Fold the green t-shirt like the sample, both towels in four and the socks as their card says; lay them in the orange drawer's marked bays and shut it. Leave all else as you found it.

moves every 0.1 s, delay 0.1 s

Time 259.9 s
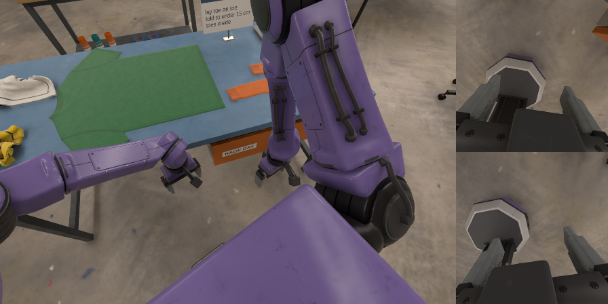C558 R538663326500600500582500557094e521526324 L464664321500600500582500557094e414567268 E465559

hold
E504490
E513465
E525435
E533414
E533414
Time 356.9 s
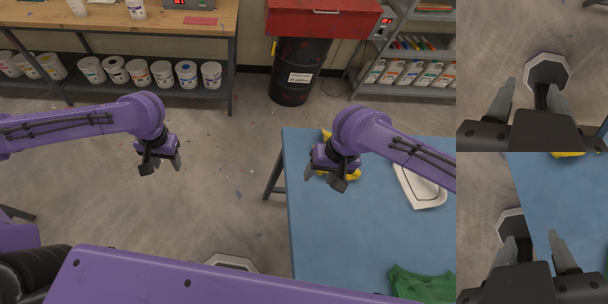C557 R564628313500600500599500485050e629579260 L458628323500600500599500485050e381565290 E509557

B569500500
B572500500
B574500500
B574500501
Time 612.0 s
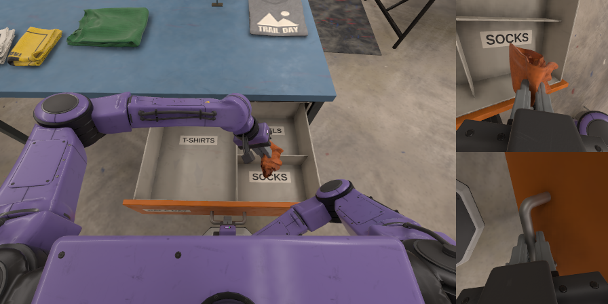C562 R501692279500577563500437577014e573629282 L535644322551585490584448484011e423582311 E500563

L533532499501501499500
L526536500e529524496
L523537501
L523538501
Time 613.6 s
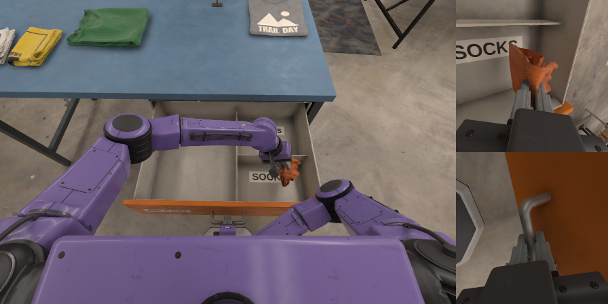C562 R501692279500578563500437578014e573629282 L554666322551585490584448483011e447595309 E500563

L510524495e515516492
L510525496e515515491
L510524495e515514491
L510524495
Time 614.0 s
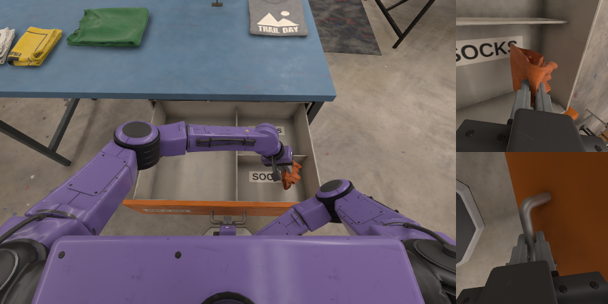C562 R501692279500578563500437578014e573629282 L556673320551585490584448483011e451600307 E500563

L505522497
L500519498
L495517500
L493517500
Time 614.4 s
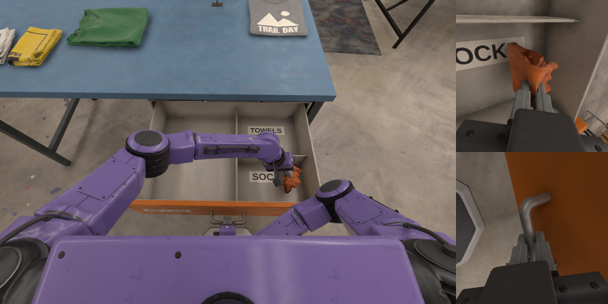C562 R501692279500578563500437578014e573629282 L559681319551585490584448483011e455604304 E500563

L490519501
L486522501e493513494
L484524501
L483523502
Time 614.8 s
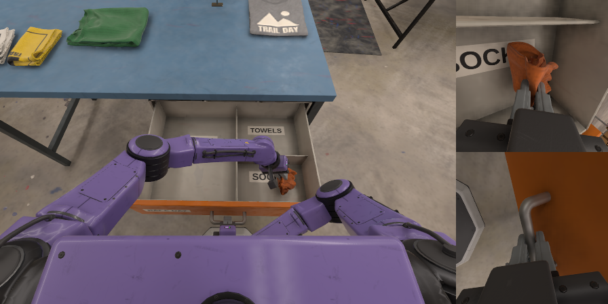C562 R501692279500578563500437578014e573629282 L556688319551585490584448483011e454607302 E500563

L484521502500500501500
L483519502501500503500
L484518501501501504500
L485517502501501504500
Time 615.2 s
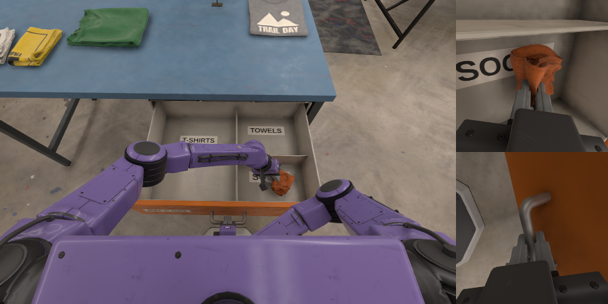C562 R501692279500578563500437578014e573629282 L550696320550586490584449483011e452610301 E500563

L487514502501500504500
L489512501501500504500
L491510501501500504500
L493509501501500504500e502504497
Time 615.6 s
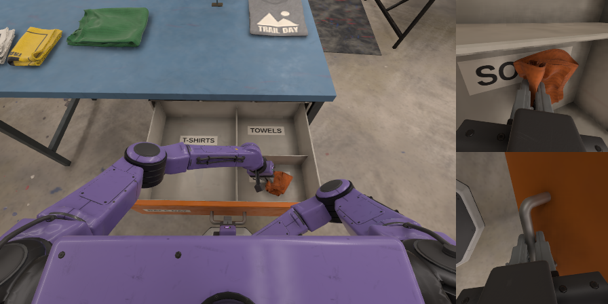C562 R501692279500578563500437578014e573629282 L545701321546588491587453482011e451611300 E500563

L495507501
hold
hold
hold
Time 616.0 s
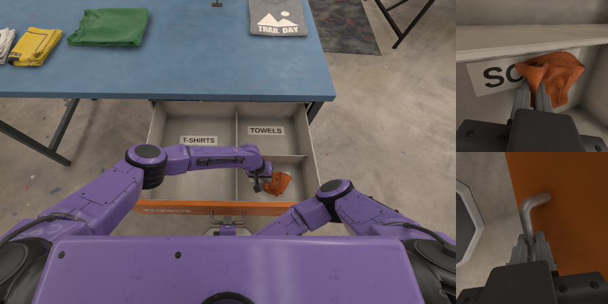C562 R501692279500578563500437578014e573629283 L543703321544589492588455482011e451612300 E500563

L499502500500500502510
L499500500
L500499500
L501496500500500502511
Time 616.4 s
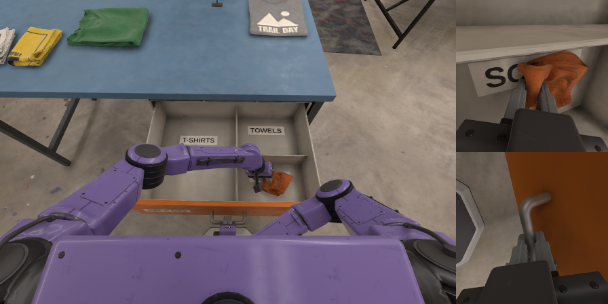C562 R501692279500578563500437578014e573629282 L543703321543590492588456482021e451612300 E500563

L501496500
L501495500500500502510
L501496500
L501494500500500502500
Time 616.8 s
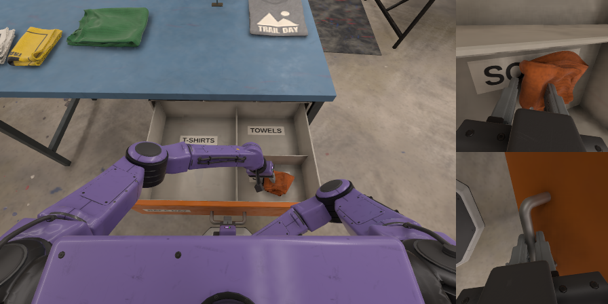C562 R501692279500578563500437578014e573629282 L543701321541591492589458482042e452611300 E500563

L498486500501500503500
L494477501501500504500
R500501499 L490471502501500505500
L489469502501501506503e489479513
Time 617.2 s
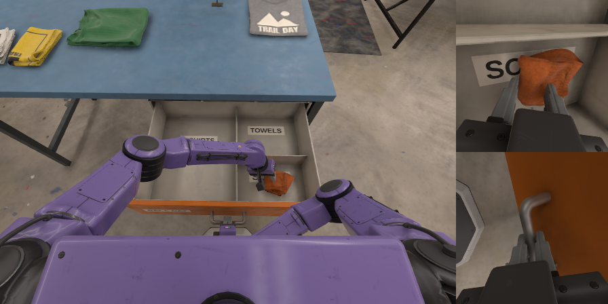C562 R501692279500577563500437577014e573629282 L542696321538592493591462482042e451607303 E500563

L489465503501501506500e489478513
L488462504501500506500e489475513
L488459505501500506500e489472513
L487458505501500506500e490471512
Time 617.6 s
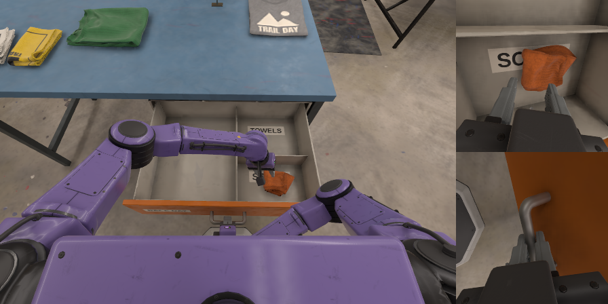C562 R501692279500577563500437577014e573629282 L538684323531595494593468481045e447599308 E500563

L488457505501500506500e490472510
L487457505501500506500
L487458505500500507500
L488460505500500506500
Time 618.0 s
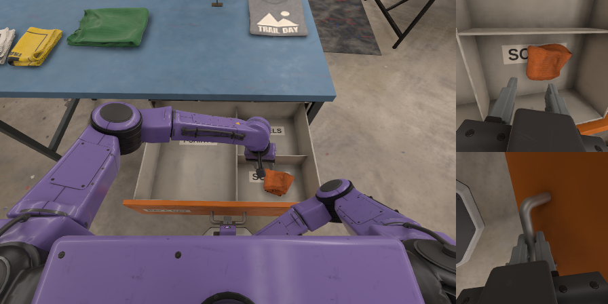C562 R501692279499577563500437577014e573629282 L534669324525597496595475481045e443589312 E500563

L492472504500500505500
hold
L499496500
hold
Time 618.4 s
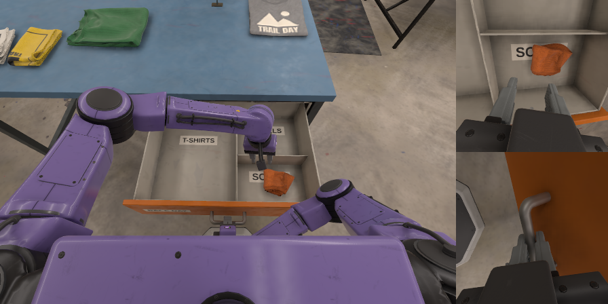C562 R501692279499577563500437577014e573629282 L531660326519598496596480481045e442580313 E500563

hold
R500501499499499499510 L495490500500503501500e496496501
R500501499499499499514 L490481501501506502503e490492501
L486473501501508503500
R500499500 L484472502501509504503
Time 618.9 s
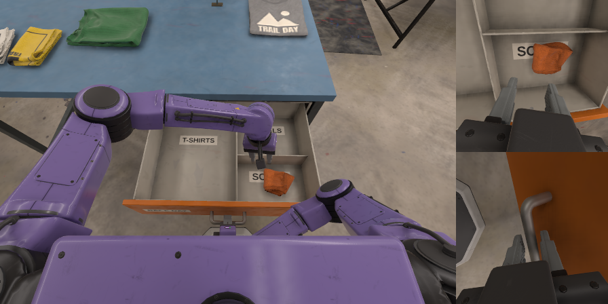C562 R501692279500578563500437578028e573629282 L530657325518598496596481478046e441579314 E500563

R500496497 L482473501501511504500
R500492494 L479474501501514504500
R500489491 L476475500501515503500e481486500
R500488490 L475475500501516503500e480490500
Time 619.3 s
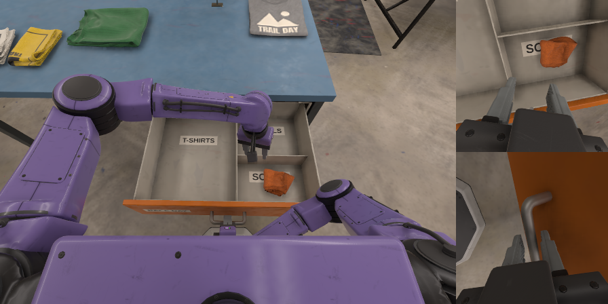C562 R501691278500578562499438578028e573629282 L524648326514599496593486465049e436573314 E500563

R500488490 L475475501501516503500
R500487490 L475475501501516503503
R500488490 L475476501501516503500
R500489491 L475477501501516503500
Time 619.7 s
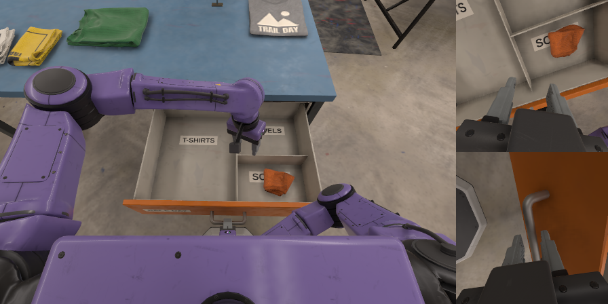C562 R501687275500578562499438578028e574630279 L515639326510599495585489448049e429568313 E500563

R500492494 L474481501501517502500
L474486501501518502500e480497495
L473489501502520501500e478501494
L474491500502521502500e479503494
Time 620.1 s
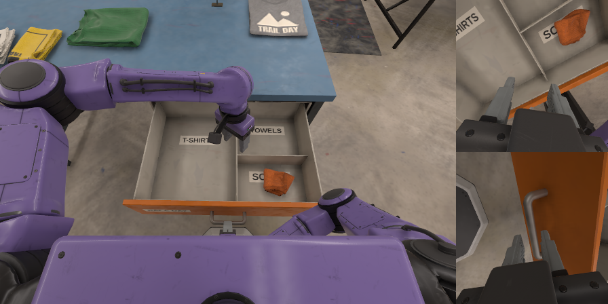C562 R501684272500578562499438578028e575632277 L506632327506600495573492432052e421564312 E500563

L473491500502520501500
L474491500501520501503
L473491501501520501500
L473491501502520502500
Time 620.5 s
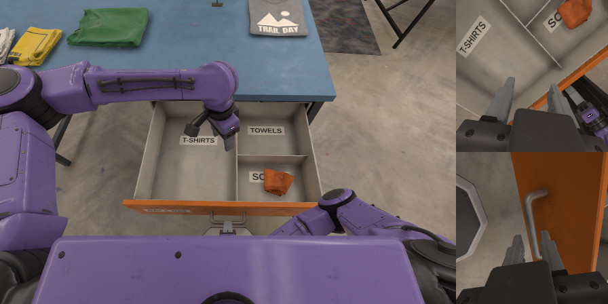C562 R501684272500578563499437578028e575632277 L497628327504600496553495416055e413565309 E500563

L474491501502520502500
L474491500502520501500e478502489
L474491500501520501500e479505489
L473492501501520501500
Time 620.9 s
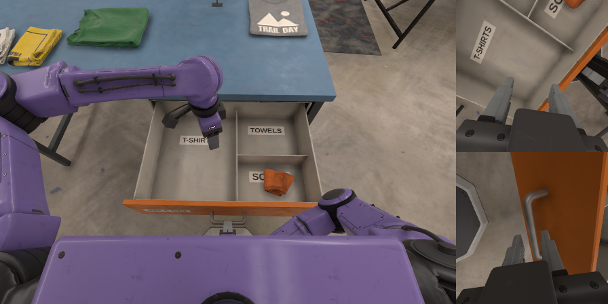C562 R501684272500578563499437578028e575632277 L488625327502600498531497405055e406564306 E500563

L474491501502521502500
L475492501502519502500
L483494500501513501500
hold
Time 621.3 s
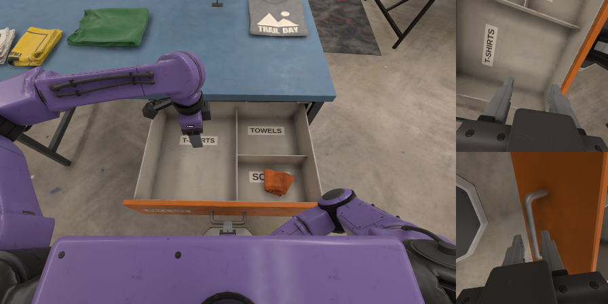C562 R501684272500578563499437578028e575632277 L478622327500600500507500400055e398565301 E500563

L498499500500502500500
hold
hold
hold
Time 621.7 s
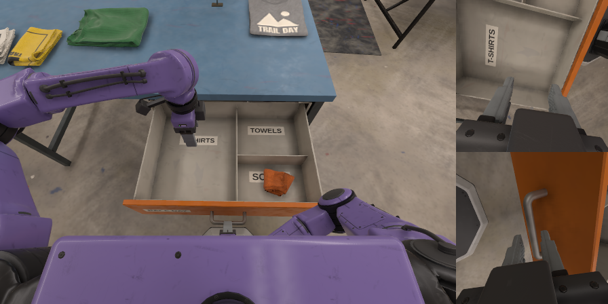C562 R501684272500578563499437578028e574632277 L476621328500600500501500400055e396565300 E500563

hold
R500500499
hold
hold
R500500499
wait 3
R500500501
R500500502 B498500500
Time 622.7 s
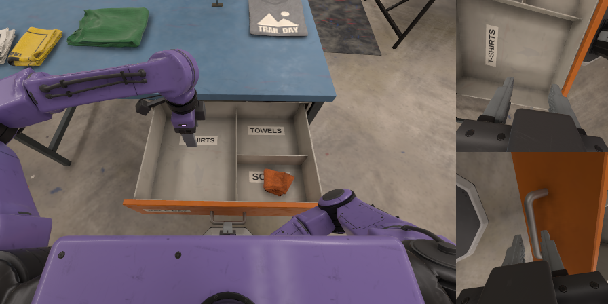C562 R501684272500578563499437578028e574632277 L476621328500600500501500400055e397565300 E500563

R500500504 B496500500
R500500505 B495500500
R500499507 B493500500
R500500510 B491500500
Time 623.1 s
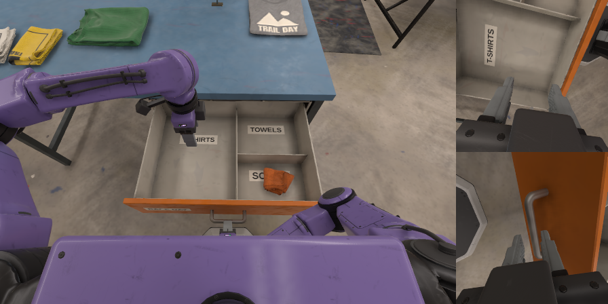C562 R501684273500578563499437578028e575631278 L476621328500600500501500400055e397565301 E500563

R500500512 B489500500
R500500513 B488500500
R500500515 B487500500
R500500516 B486500500
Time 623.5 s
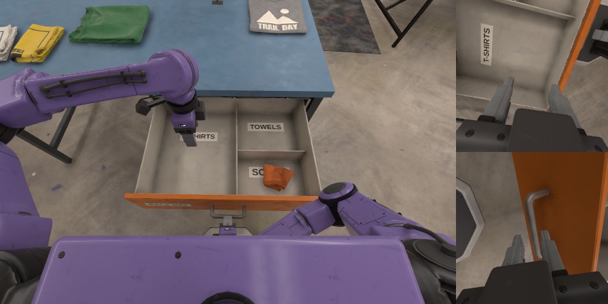C562 R501684277500578563499437578028e575630281 L476621328500600500501500400055e397565301 E500563

R500500518e503493509 B485500500
R500500518 B484500500
R500499519 B484500500
R500499520 B483500500
